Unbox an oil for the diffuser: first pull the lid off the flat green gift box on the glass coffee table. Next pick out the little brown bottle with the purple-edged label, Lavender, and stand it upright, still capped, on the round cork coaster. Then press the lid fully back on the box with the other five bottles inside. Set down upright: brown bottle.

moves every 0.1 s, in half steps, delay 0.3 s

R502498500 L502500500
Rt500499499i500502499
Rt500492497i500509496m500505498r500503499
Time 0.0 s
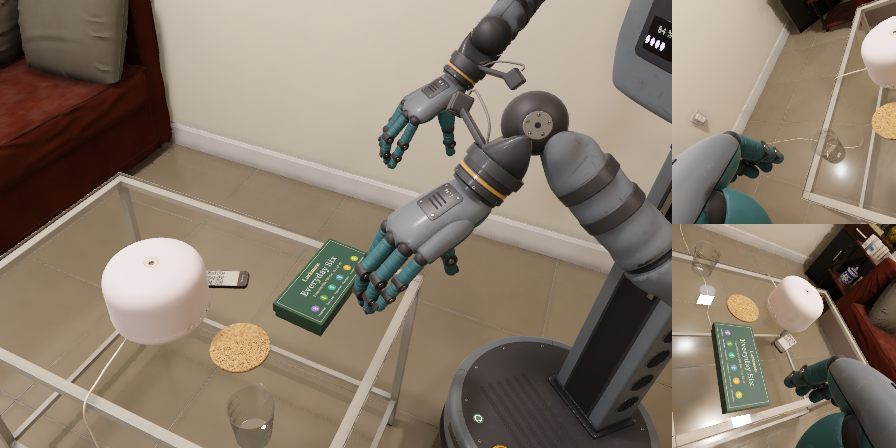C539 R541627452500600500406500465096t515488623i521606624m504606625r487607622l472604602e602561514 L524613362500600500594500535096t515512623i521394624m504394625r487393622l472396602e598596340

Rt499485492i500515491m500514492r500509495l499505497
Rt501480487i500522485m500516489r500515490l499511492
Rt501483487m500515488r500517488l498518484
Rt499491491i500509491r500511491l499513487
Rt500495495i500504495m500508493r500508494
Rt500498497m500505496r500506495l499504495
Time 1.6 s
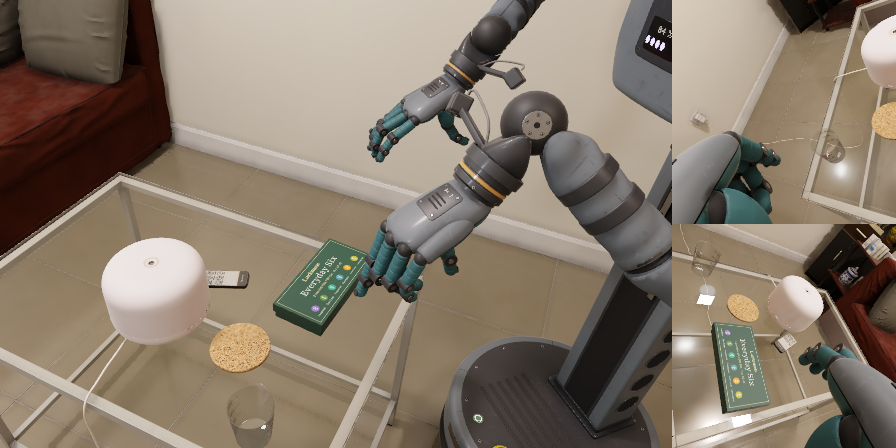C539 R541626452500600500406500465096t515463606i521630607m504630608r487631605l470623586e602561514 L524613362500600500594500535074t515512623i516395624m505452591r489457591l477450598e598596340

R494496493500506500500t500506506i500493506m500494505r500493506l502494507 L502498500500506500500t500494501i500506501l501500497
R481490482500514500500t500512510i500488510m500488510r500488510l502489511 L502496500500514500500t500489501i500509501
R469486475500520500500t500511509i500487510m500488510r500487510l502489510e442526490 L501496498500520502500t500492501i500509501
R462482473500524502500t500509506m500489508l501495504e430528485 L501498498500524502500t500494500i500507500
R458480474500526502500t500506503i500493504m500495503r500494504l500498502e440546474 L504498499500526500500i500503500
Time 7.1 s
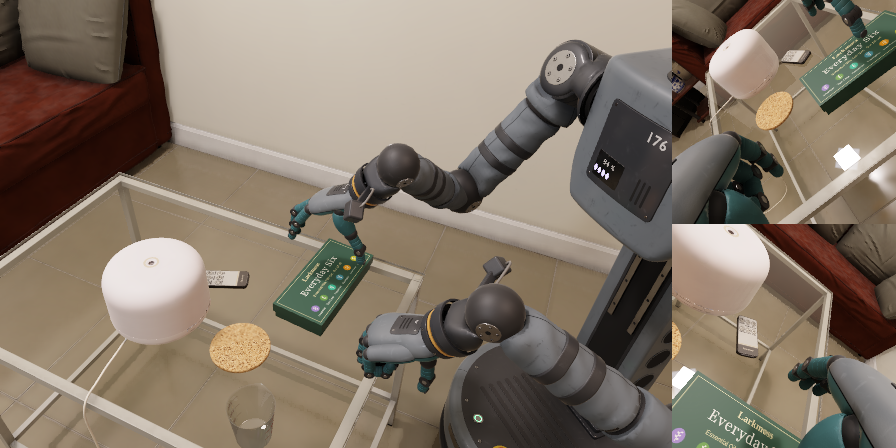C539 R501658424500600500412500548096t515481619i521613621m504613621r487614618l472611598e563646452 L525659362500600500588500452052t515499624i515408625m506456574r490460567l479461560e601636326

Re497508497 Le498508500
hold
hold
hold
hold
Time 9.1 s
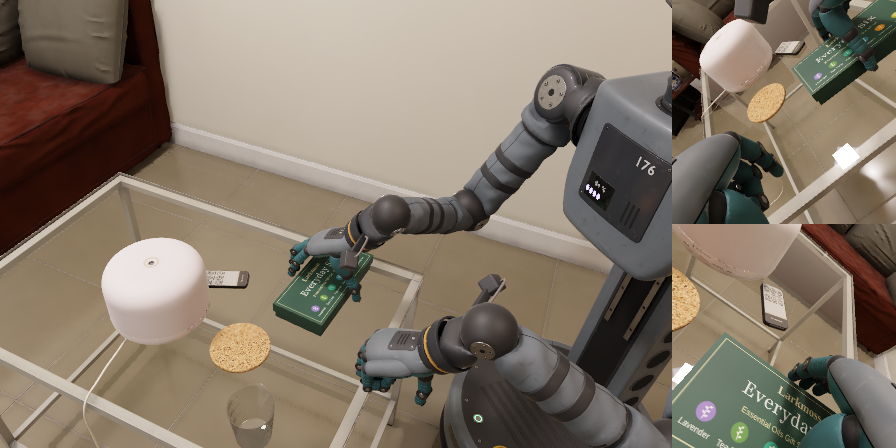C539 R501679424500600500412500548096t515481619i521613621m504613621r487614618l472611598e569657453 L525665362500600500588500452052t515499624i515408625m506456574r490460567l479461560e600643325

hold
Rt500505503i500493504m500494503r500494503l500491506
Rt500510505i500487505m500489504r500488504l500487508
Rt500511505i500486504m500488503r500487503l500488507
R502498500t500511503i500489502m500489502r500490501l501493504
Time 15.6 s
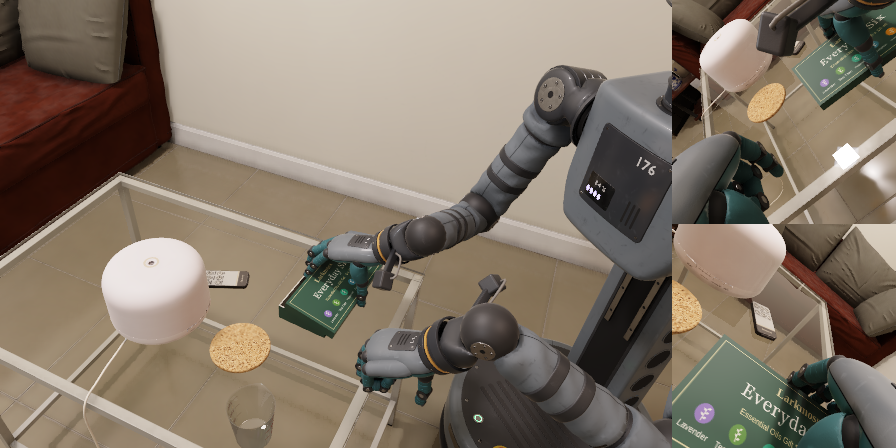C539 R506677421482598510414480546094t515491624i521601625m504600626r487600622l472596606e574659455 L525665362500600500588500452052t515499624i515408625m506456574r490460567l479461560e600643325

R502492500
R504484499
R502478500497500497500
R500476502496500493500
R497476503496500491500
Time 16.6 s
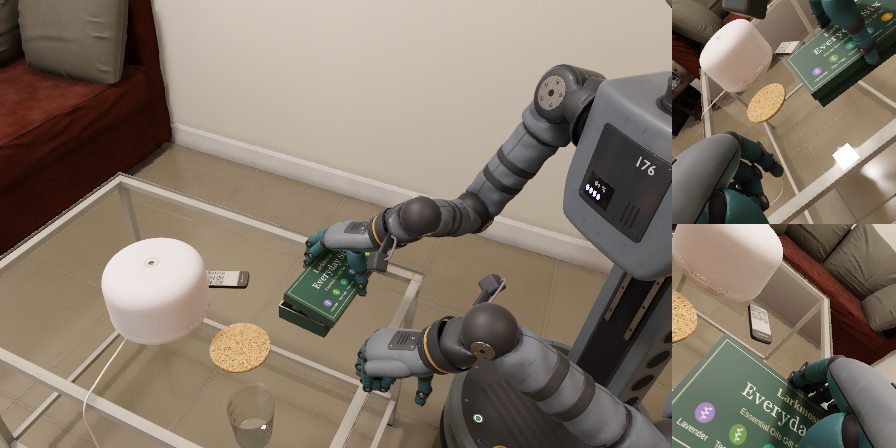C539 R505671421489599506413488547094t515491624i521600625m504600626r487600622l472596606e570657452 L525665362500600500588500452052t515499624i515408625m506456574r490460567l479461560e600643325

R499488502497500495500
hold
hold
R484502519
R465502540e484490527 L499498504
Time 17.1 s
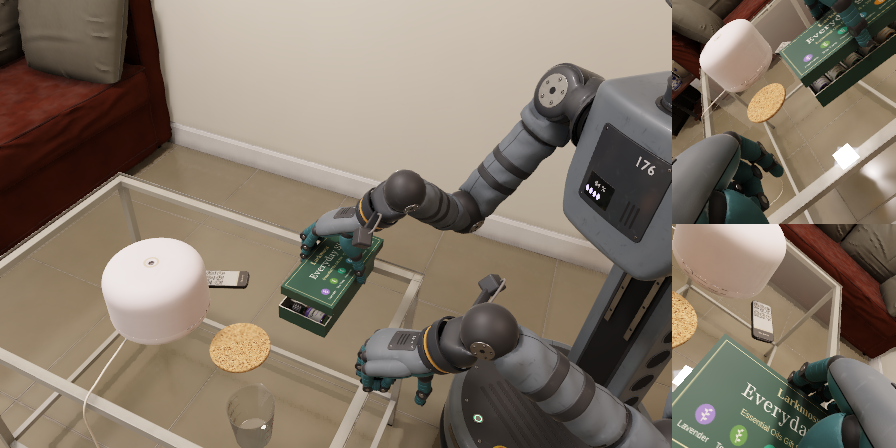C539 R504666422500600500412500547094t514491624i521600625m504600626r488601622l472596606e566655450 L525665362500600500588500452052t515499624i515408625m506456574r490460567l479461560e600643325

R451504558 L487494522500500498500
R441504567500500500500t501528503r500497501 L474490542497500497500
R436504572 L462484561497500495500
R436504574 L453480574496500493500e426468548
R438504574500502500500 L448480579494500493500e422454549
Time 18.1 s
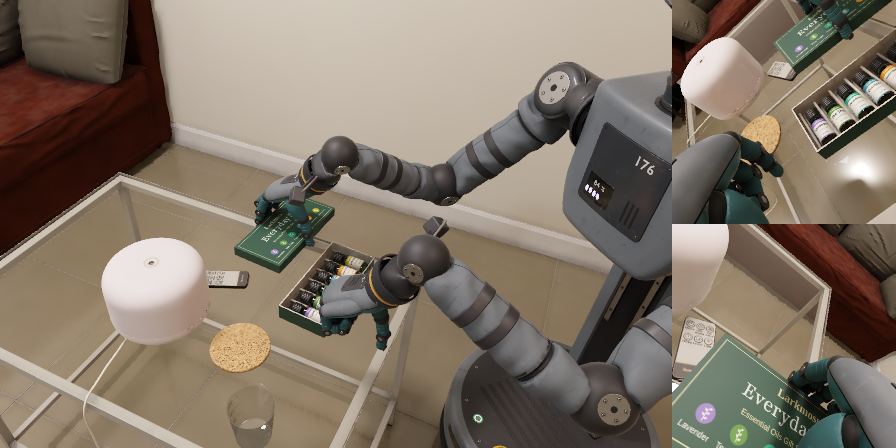C539 R479668449502600500412501548094t515491624i521600625m504600626r488601622l472596606e557648462 L510660384508600496587491452052t515499624i515408625m506456574r490460567l479461560e579634340

R474546529 L462510559497500497500e467434566
R494548508 L475538539500500498500e487462553
R504538499 L488544518e496488532
R503522497 L497534505e501500512
R501510498 L504518499
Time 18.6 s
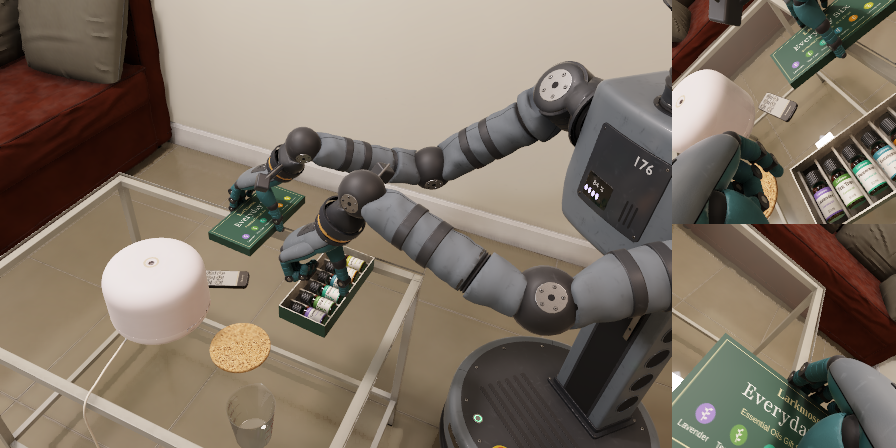C539 R465676465502600500412501548094t515491624i521600625m504600626r488601622l472596606e551642466 L497658404515598491586482452052t515499624i515408625m506456574r490460567l479461560e565615359

hold
L504500499
hold
L504502499
L502518501
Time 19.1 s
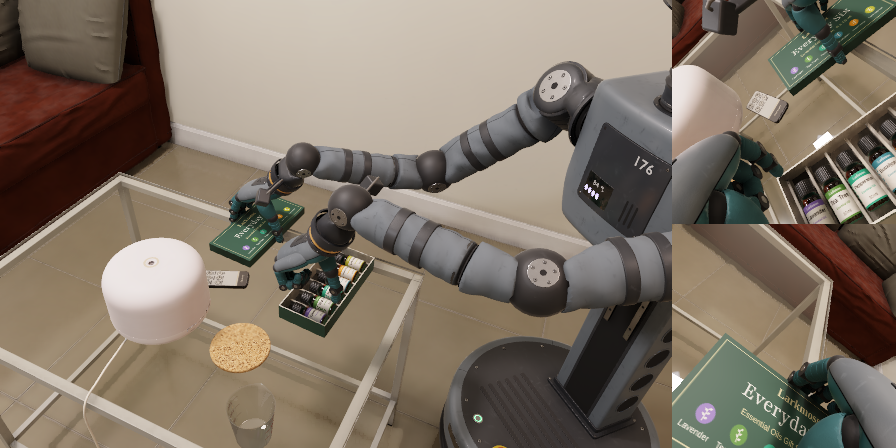C539 R465682464501600501412500548094t515491624i521600625m504600626r488601622l472596606e552643465 L495665407516598492586482452052t515499624i515408625m506456574r490460567l479461560e565614363

L502534501500498500500e502502514
L504534501e501500510
L504524499e501502510
L504520499e502502510
L505520497e501502506
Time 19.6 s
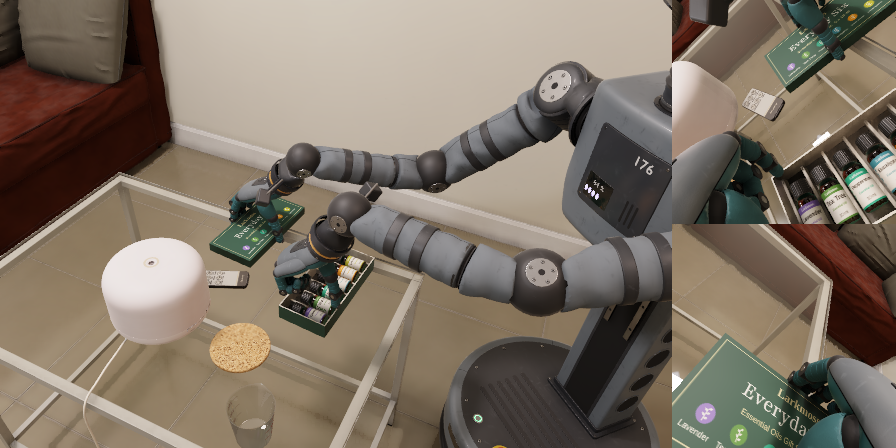C539 R465682464501600501412500548094t515491624i521600625m504600626r488601622l472596606e553643465 L495670407516598492586482453052t515499624i515408625m506456574r490460567l479461560e565614364

L507518496e502504501
L509516496e502506500
L509514496e501506498
L509514496i500499500e501504498
L508510498
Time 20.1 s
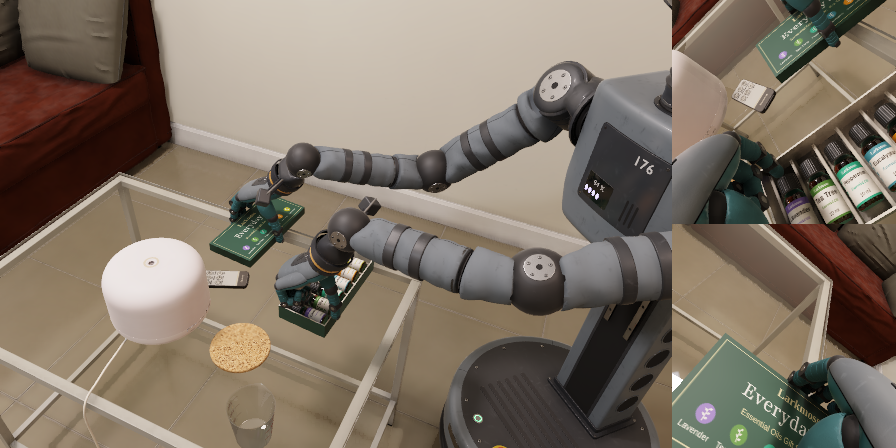C539 R465682464501600501412500548094t515491624i521600625m504600626r488601622l472596606e552643465 L495676407516598492587482453052t515499624i515408625m506456574r490460567l479461560e565615364

Li500499500
hold
hold
hold
hold
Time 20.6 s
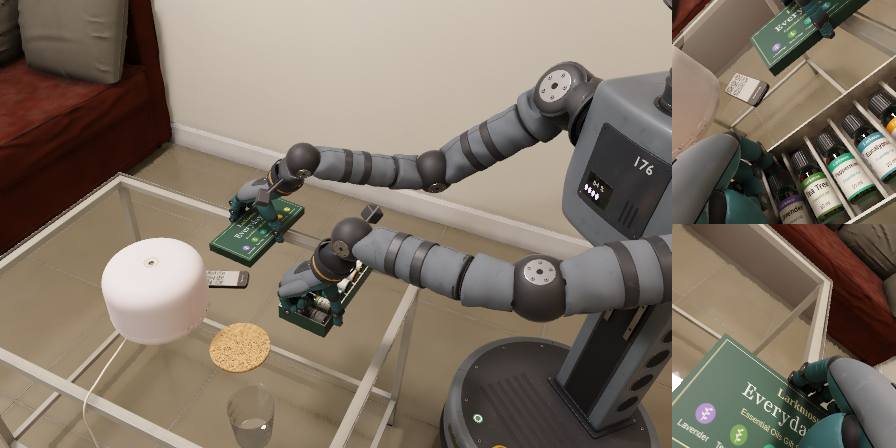C539 R465682464501600501412500548094t515491624i521600625m504600626r488601622l472596606e552643465 L497679406516598492587482453052t515499624i515407625m506456574r490460567l479461560e565616363

L503496497
hold
Li500501500
Rt502528504m500490501r500498500
hold
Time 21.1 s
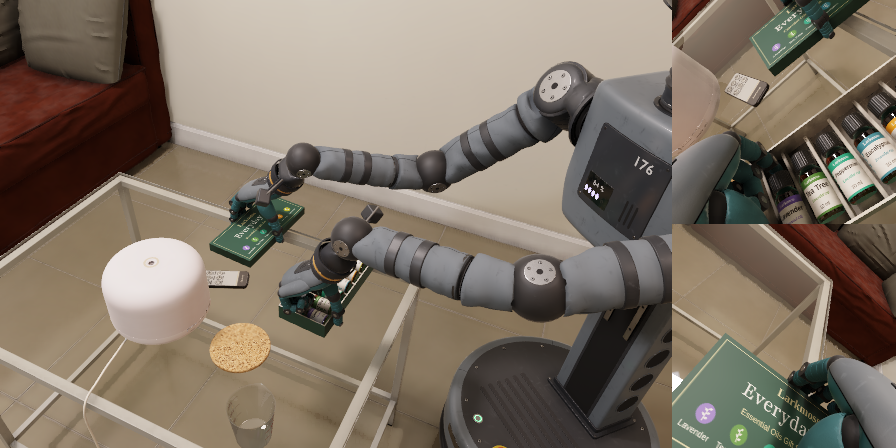C539 R465682464501600501412500548094t515491624i521600625m504600626r488601622l472596606e552643465 L497679406516598492586482453052t515499624i515407625m506456574r490460567l479461560e565616363

L506498499500500502500t500497500i500502500
L506502499501500506500t500494500i500505500
Rt499528503r500497500 L506506499504500507500
Lt500495500i500505500
Lt500495500i500505500
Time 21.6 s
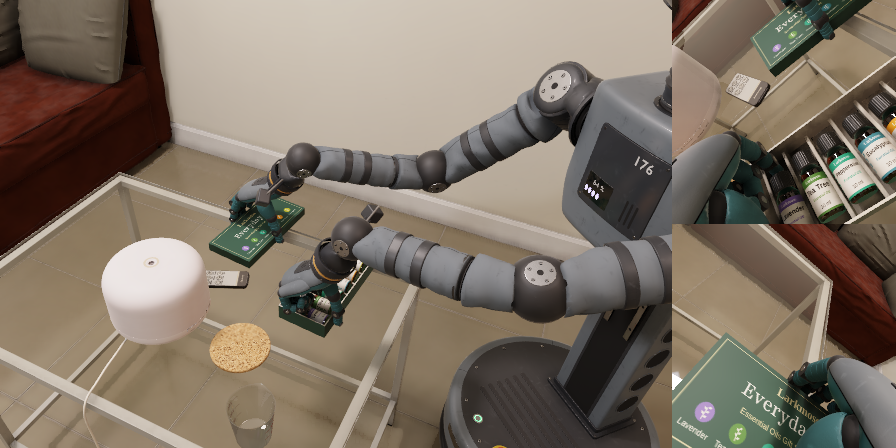C539 R465682464501600501412500548095t516491624i521600625m504600626r487601622l472596606e552643465 L497679406515599492587483453051t515498624i515408625m506456574r490460567l479461560e565616362

Lt500495500i500499500
Lt499500500i500501500
Lt500496500i501505500m500500499r500500498l500500499
L503496497504500507500t500495500i500507500m500500497r500500497l501500497
L503494497508500515500t500494500r500500497
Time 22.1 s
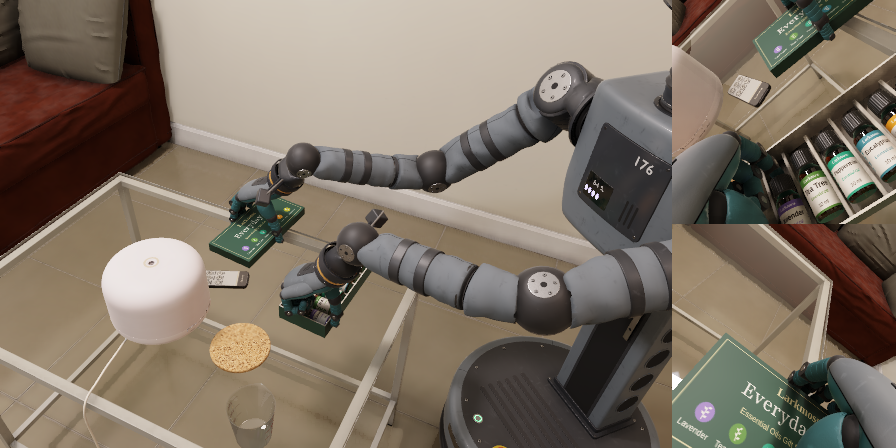C539 R465682464501600501412500548094t516491624i521600625m504600626r487601621l472596606e552643465 L497680406512599494587486453042t515492624i515413625m506456574r490460567l479461560e566618359

Rt498527503r501496501 L505492497511500520500t500493500i500506500m500500497r500500497l501500497
L507490496512500524500m500500497r500500497l500500498
L507488496515500525500m500500497r500500497l500500498
L509488496515500527500t500494500m500500497l500499498
L509488496516500529500m500500497r500499498
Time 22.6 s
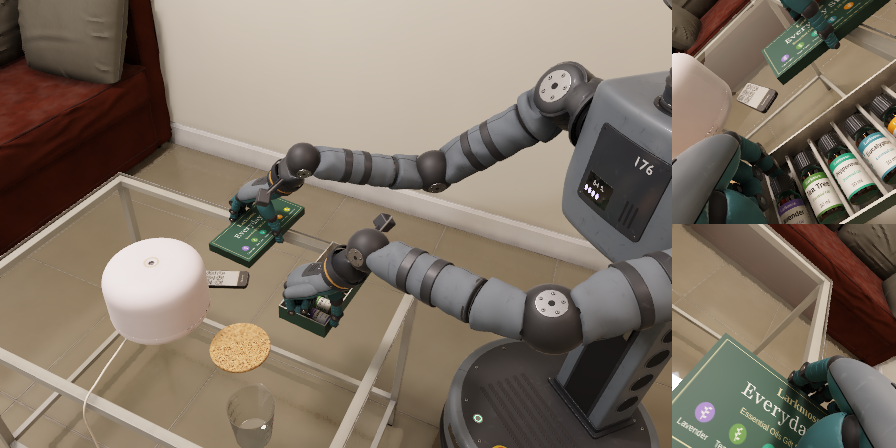C539 R465682464501600501412500548094t516491624i521600625m504600626r487601621l472596606e552643465 L497679406503600499588497453041t515491624i515414625m506456571r490460563l479461557e568620352

L509488496516500529500l500499499
L512490497515500527500r500499499
L511492495515500525500r500499499l500500499
L511492495515500525500
L511492495515500525500
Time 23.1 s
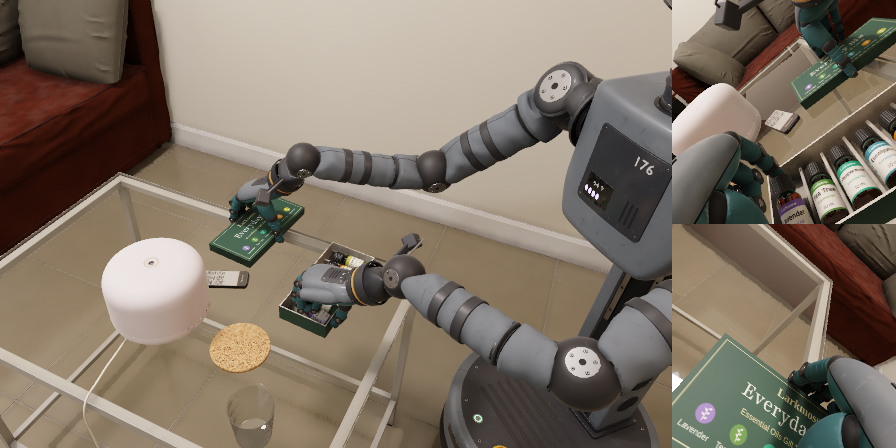C539 R465682464501600501412500548094t515491624i521600625m504600626r488601622l472596606e552643465 L497676406477596512585526454042t515492624i515414625m506456567r490459560l479460554e575628340

L513496495513500526500t500493500
L513498495513500528500i501505500
L513498495515500527500t501493500
L513498493515500527500i500505500
L515500492515500527500t501494499i500505500
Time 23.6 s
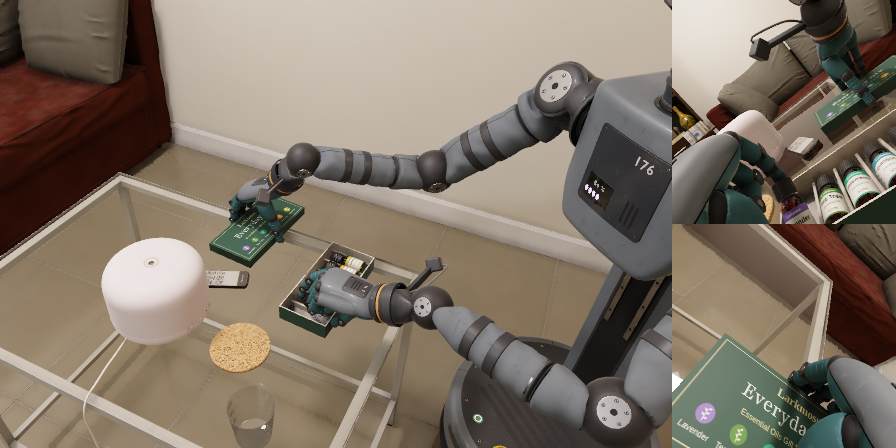C539 R465682464501600501412500548094t515491624i521600625m504600626r488601622l472596606e552643465 L499673405454586525575552460039t515490625i515416625m506456566r490458559l478460553e587641336

L515502492516500529500t501494499i500505500
L513504493516500529500t500494499i500505499
L513504495513500526500t500495500i500505500
L509504496509500518500t500495500i500505500
Li501505500
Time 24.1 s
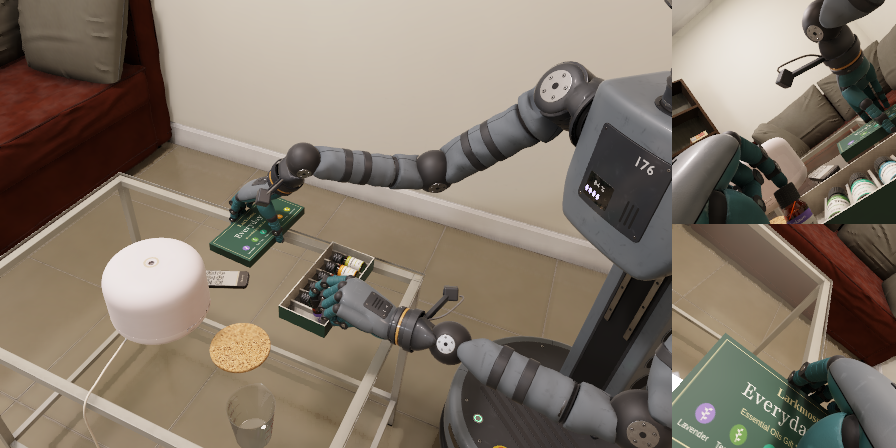C539 R465682464501600501412500548094t515491624i521600625m504600626r488601622l472596606e552643465 L502672403434566536558575469029t516483624i515422625m506456566r490458559l478460553e603654343

L502500500t500496500i501506500
hold
Lt500496499i500506499
L502500500t500498499i500503499
L504498499t500501500i500500499
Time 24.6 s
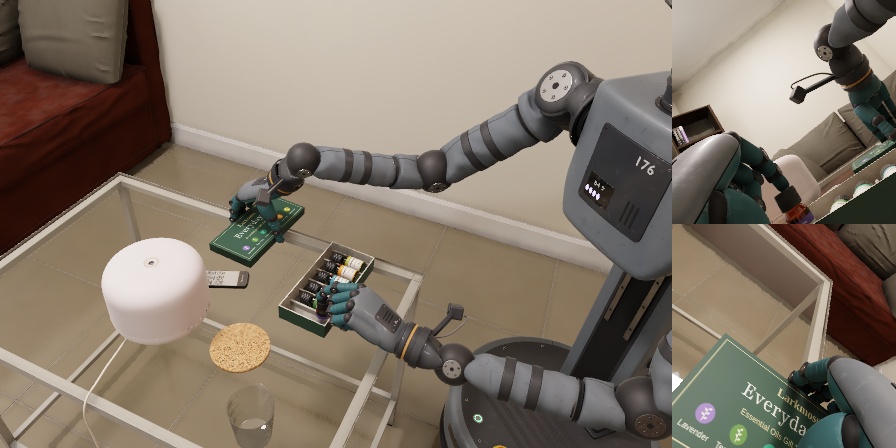C539 R465682464501600501412500548094t515491624i521600625m504600626r488601622l472596606e552643465 L503673403426554540548584474023t516478624i516426625m506456566r490458559l478460553e609659350

L502496500500500498500i500499500
Rt500527503r500497500 L500492500496500491500t500503501i500498501
L497486503491500482500t500502500
L495486503487500474500t500502500m500500501r500500501l500500501
R502498500500500498500r500496501 L495486503484500471500t500502500m500500504r500502503l500500503
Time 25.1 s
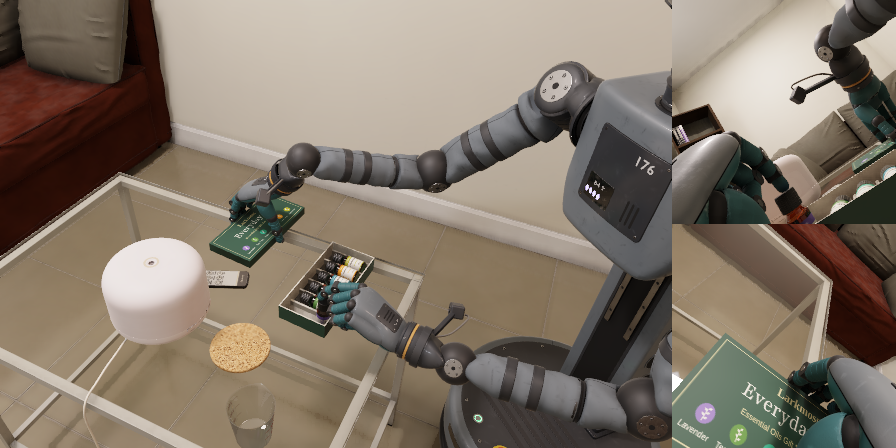C539 R465682464501600501412500548094t515491624i521600625m504600626r488601622l472596606e552643465 L504672403426555540548584474022t516478624i515426625m506456566r490458559l478460553e610659350

L496488501484502469500m500500506
L496490501489504466500t500499500i500503499m500500507r500501506l501501505
L496494499497506466500t500495500i500507499m500500503r500500504l501501503
L496496499504508466500t500497500i500504500m500500502r500499503l501501503
L495498497506508466500t500497500i500504500l500500501e438410477
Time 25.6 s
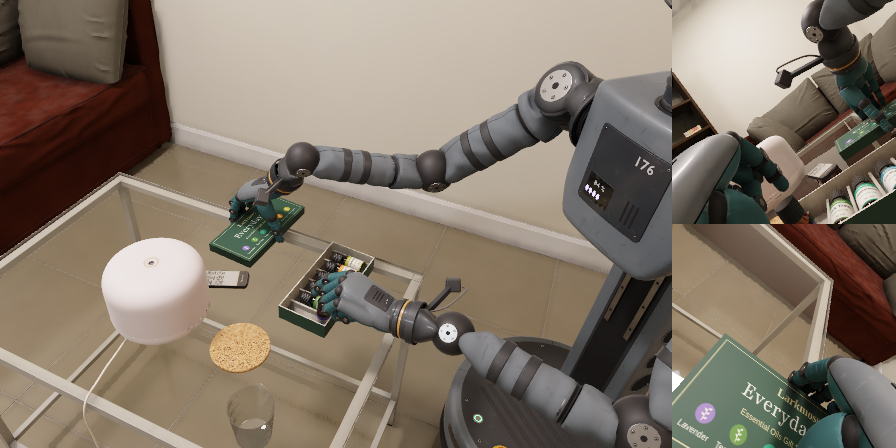C539 R465682464502600501412501548094t515491624i521600625m504600626r487601622l472596606e552643465 L502670403442575532566566464025t515481624i515425626m506457570r490460561l478460556e597648336

L496496499508508465500t499500500i500499500
L498498499510510466500
L501498506510510468500
L504500509508508473500
L495498497506502482500
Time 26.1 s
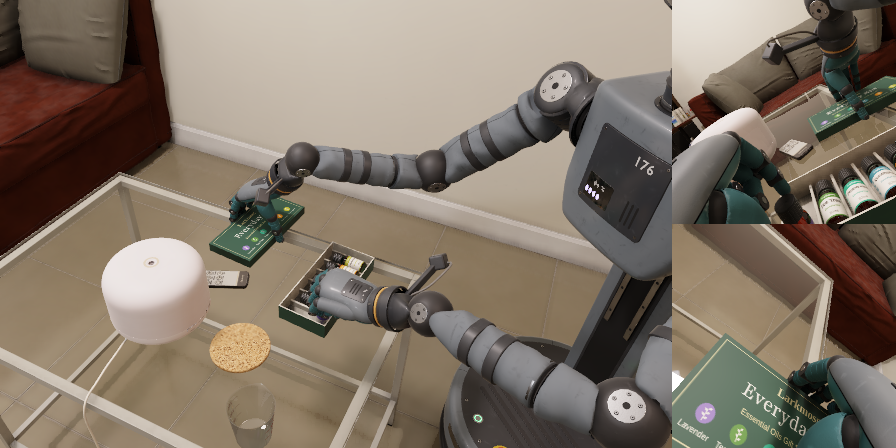C539 R465682464502600501412501548094t515491624i521600625m504600626r487601622l472596606e552643465 L502670403472588537581543460019t515477624i515430625m506457574r490460566l479461559e580626328

L488494485505498488500e460400562
L495494487505500486500e477434555
L503500497505506478500e480464559
L500500500505508472500e484490552
L498502500509508469500e490516540
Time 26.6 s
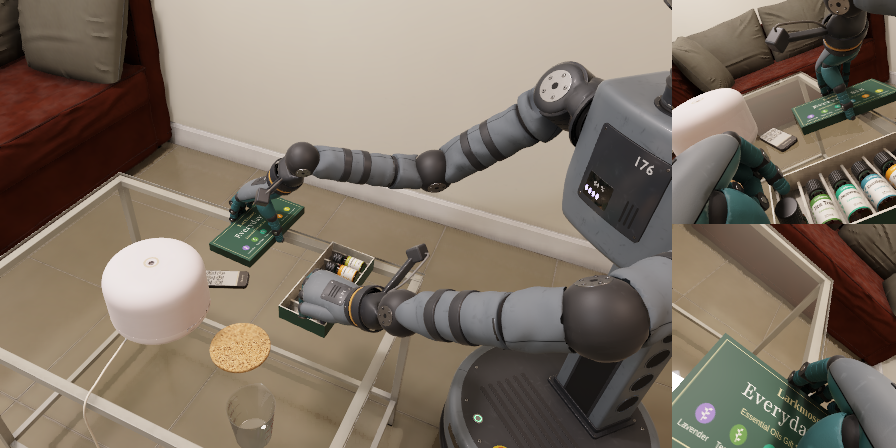C539 R465682465502600501412501548094t515491624i521600625m504600626r487601622l472596606e552643465 L500670403492589545587529459020t515477624i515428625m506457574r490460566l479461559e567597337

L500504498508506467500
L501504498507504471500
L500500500505502480500
L502500500503502489500
hold
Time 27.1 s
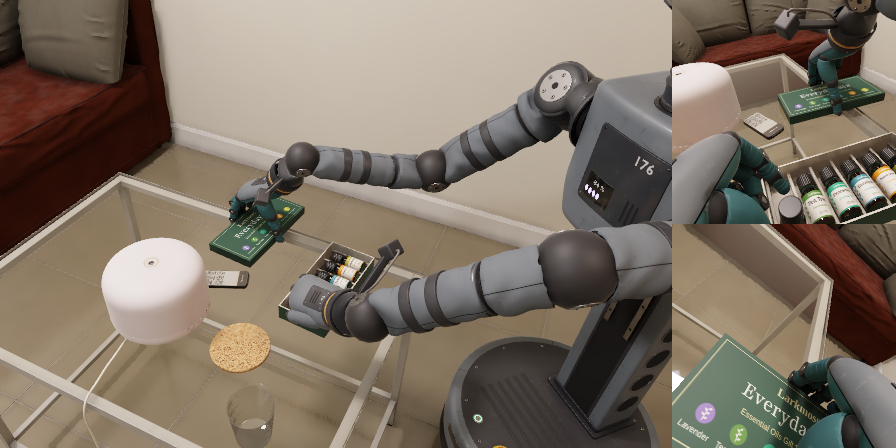C539 R465682464502600501412501548094t515491624i521600625m504600626r487601622l472596606e552643465 L500670403517585550588509454020t515477624i515428625m506457574r490460566l479461559e564595349

hold
hold
hold
Lt500497500i499503500
L504496499t500495500i499504500e501508496
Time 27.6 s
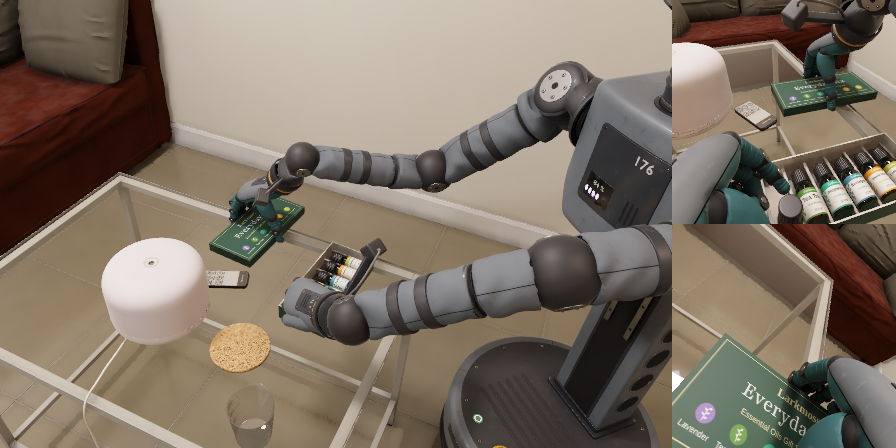C539 R465682464502600501412501548094t515491624i521600625m504600626r487601622l472596606e552643465 L500670403527582551588501452020t515477624i515428625m506457574r490460566l479461559e563599352

Li500504500e502508493
L504500499t500496500i500505500
Lt500496500i500505500
Li500505500
Lt500496500i500505500
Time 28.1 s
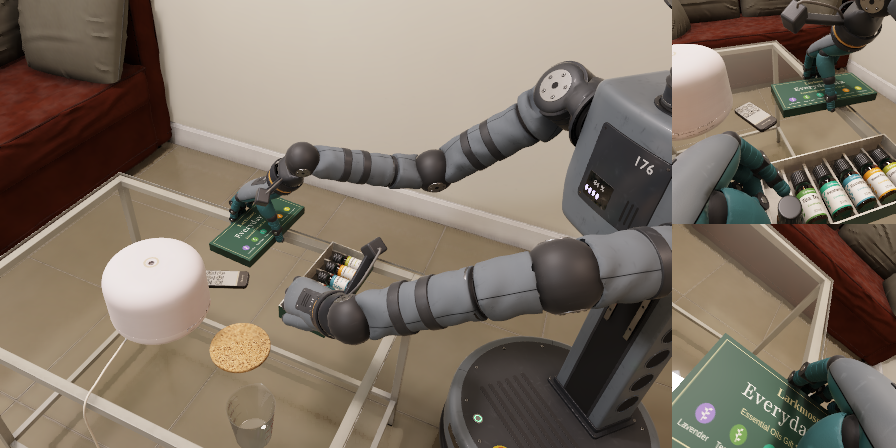C539 R465682464502600501412501548094t515491624i521600625m504600626r487601622l472596606e552643465 L501670403526582551588502452015t515473624i515431625m506457574r490460566l479461559e563599351

Rt501526503 Lt500496500i500501500
Lt500499499i500503499
Lt501496499i501507498m500500499r500500499l500500499
L504496499t501492497i502512496m500500497r500500497l500500497
L502480500t501489497i502512497l501500497e504496491
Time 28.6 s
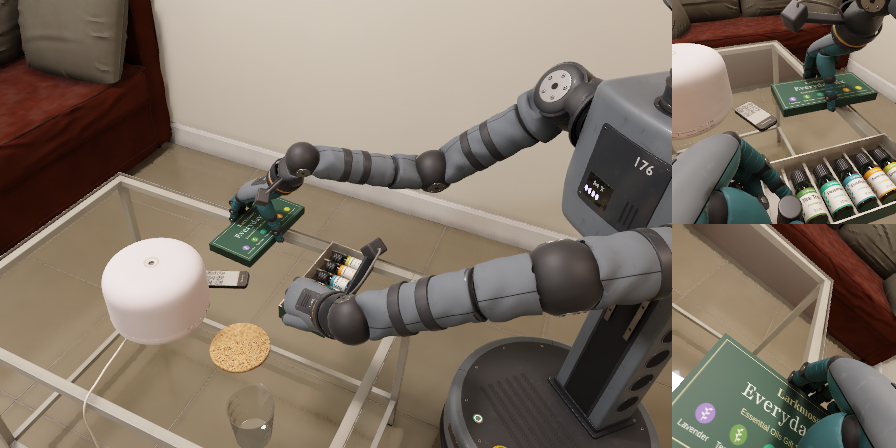C539 R465682464502600501412501548094t515491624i521600625m504600626r487601622l472596606e552643465 L501670403526582551588502452009t515469625i515435626m506457574r490460566l479461559e563599351

L500462500m500500497r500500497e501484489
L500448500m500500497r500500497l501499498e501474487
L500444502m500500497l500500498e503474487
Rt499526503 L500456500m500500497r499500497l500500498e502482493
L502470500m500500497r499500497l500500498e503490495
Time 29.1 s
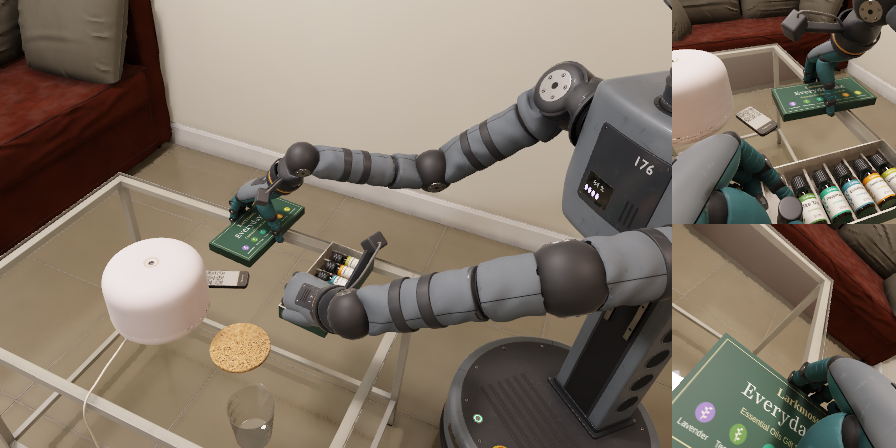C539 R465682464502600501412501548094t516491624i521600625m504600626r487600622l472596606e552643465 L500666403526582551588502452007t515469624i516438625m506457571r491460563l479461557e564597349

L502484500
Lt502489497m500500497r500499498l500499498
hold
hold
Lm500499498r500499499l500499499
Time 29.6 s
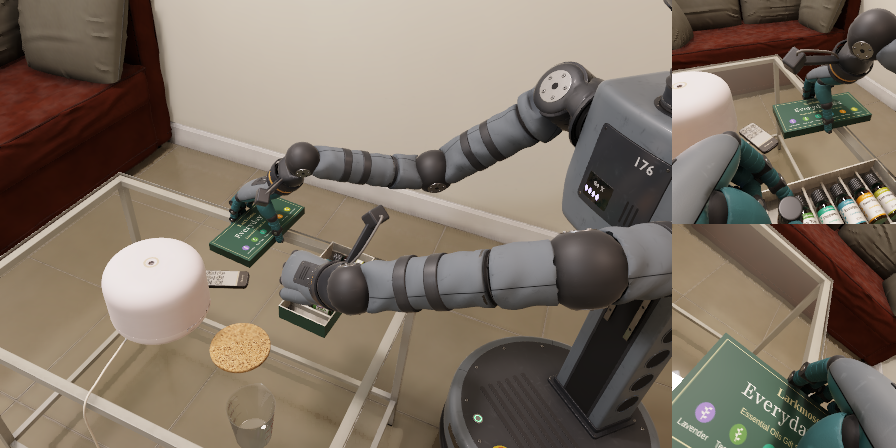C539 R465682464502600501412501548094t515491624i521600625m504600626r487600622l472596606e552643465 L500656404526582551588502452007t515469624i516438625m506456567r490460559l479460553e564592346

hold
L501498498500496500500
L497500497500488500500r500499499
Rt498526503 L492500492500478500500e504498484
L487498491500470502500e504490484
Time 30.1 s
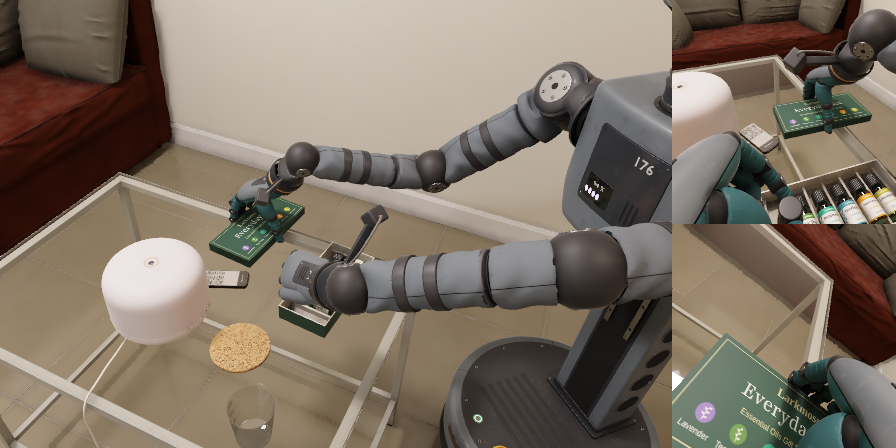C539 R465682464502600501412501548094t515491624i521600625m504600626r487600622l472596606e552643465 L500656404526582551588502452008t515469624i516438625m506455563r490458557l478459552e564592346

L485498489500466502500
L485500489498466500500
L485500489500466500500
L485500491500466500500
L485500489500466500500
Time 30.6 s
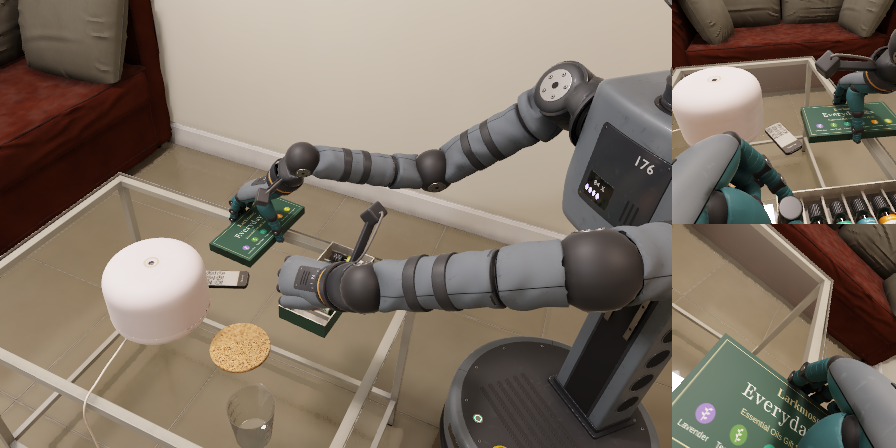C539 R465682464502600501412501548094t515491624i521600625m504600626r487601622l472596606e552643465 L496657402514582556596502473008t515469624i516438625m506455563r490458556l478458551e566588343

L483498490500466500500
L483500492500466500500
L485500491498466500500
L483500490498464500500e497488536
L476498488500464502500e495500530
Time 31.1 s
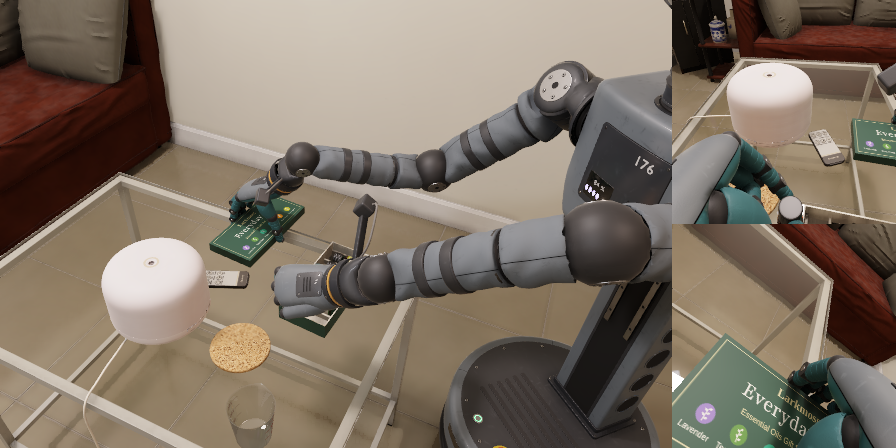C539 R465682464502600501412501548094t514491624i521600625m504600626r487601622l472596606e552643465 L490657399496582558600501505008t515469624i516438625m506455563r490458556l478458551e566582346

L466500482500466500500e491514531
L448502474500466500500e490530534
L439510472500468500500e487554530
L443522478500472500500e488576526
L461534483500480500500e492582517
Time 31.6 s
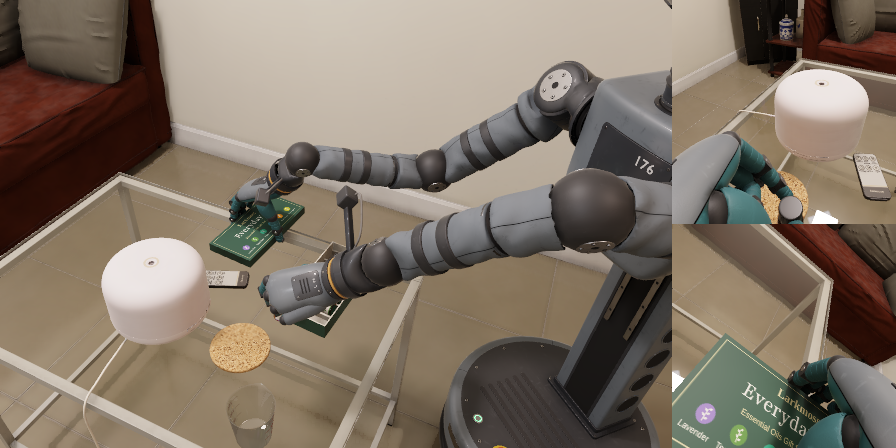C539 R465682464502600501412501548094t514491624i521600625m504600626r487601622l472596606e552643465 L482657396477582553593502537008t515469624i516438625m506455563r490458556l478458551e565580354

L485536489e498566507
L499528494500496502500e499546502
L503512497
hold
hold
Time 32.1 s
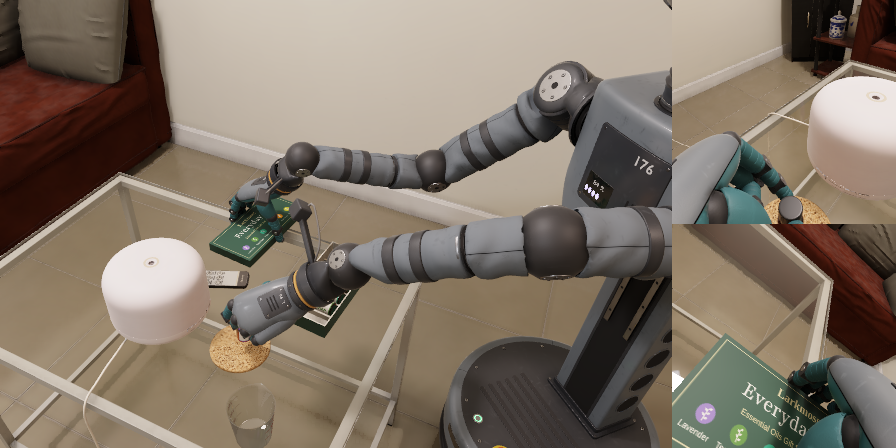C539 R465682464502600501412501548094t514491624i521600625m504600626r487601622l472596606e552643465 L469664390467582547583501556008t515469624i516438625m506455563r490458556l478458551e562596359

hold
hold
hold
L506498500
Rt500525503
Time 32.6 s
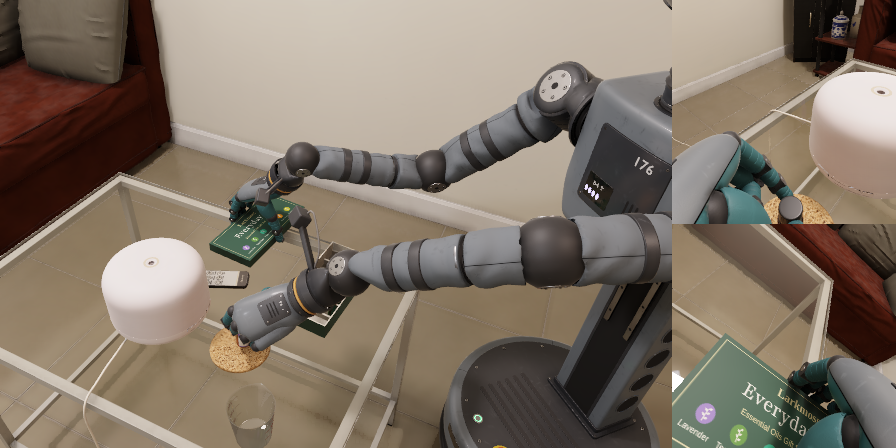C539 R465682464502600501412501548094t514491624i521600625m504600626r487601622l472596606e552643465 L469666390466582547583502556008t515469624i516438625m506455563r490458556l478458551e562598359

hold
hold
L506508499
L506516499
L506516500
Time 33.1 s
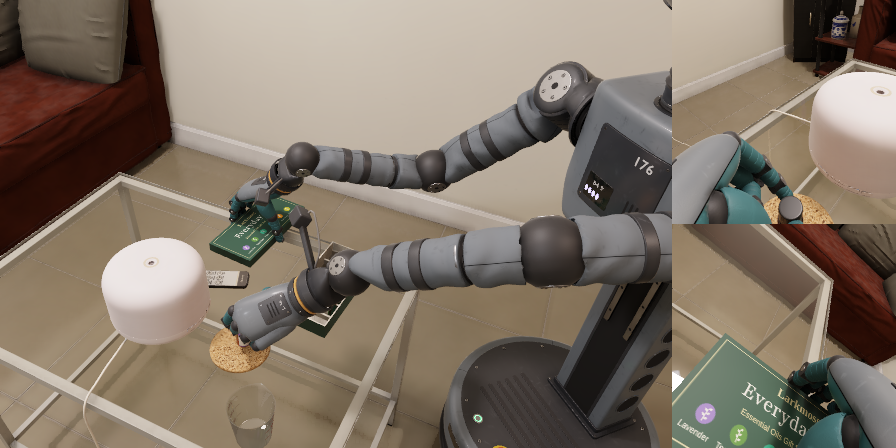C539 R465682464502600501412501548094t515491624i521600625m504600626r487601622l472596606e552643465 L469666390466582547583502556008t515469624i516438625m506455563r490458556l478458551e562598359

L506510500e502520500
L506504499e501518496
hold
L506500499
hold
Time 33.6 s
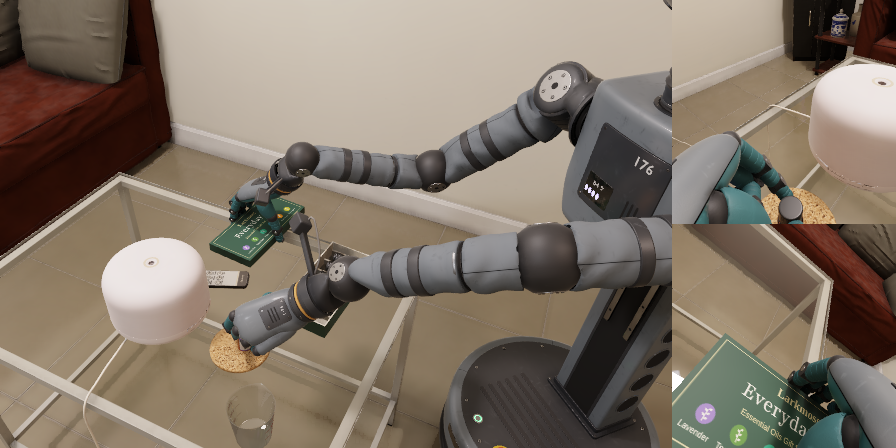C539 R465682464502600501412501548094t515491624i521600625m504600626r487601622l472596606e552643465 L469669391466582547583502556008t515469624i516438625m506455563r490458556l478458551e563602360

hold
hold
hold
hold
hold
